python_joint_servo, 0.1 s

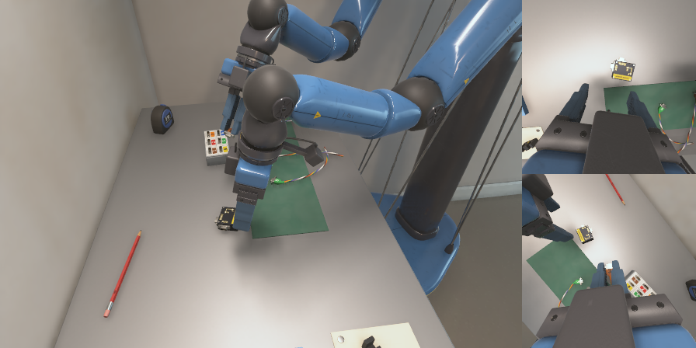R joints -32 41 79 -1 -88 -20, 655 141 147, 45 27 -85, 74 -64 19, 13. L joints 11 38 76 7 -105 -34, 671 303 78, 19 -9 -98, -43 -90 0, 72. Torso joints 646. Camera 751 702 491, -20 -74 -64, -96 29 -3
right.servo_j([-0.559, 0.715, 1.382, -0.010, -1.542, -0.356])
right.gripper.move(0.013)
left.servo_j([0.193, 0.671, 1.328, 0.127, -1.826, -0.598])
left.gripper.move(0.072)
torso.move(0.646)

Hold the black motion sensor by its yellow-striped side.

right.servo_j([-0.525, 0.733, 1.348, 0.069, -1.563, -0.521])
right.gripper.move(0.000)
left.servo_j([0.159, 0.666, 1.325, 0.125, -1.813, -0.569])
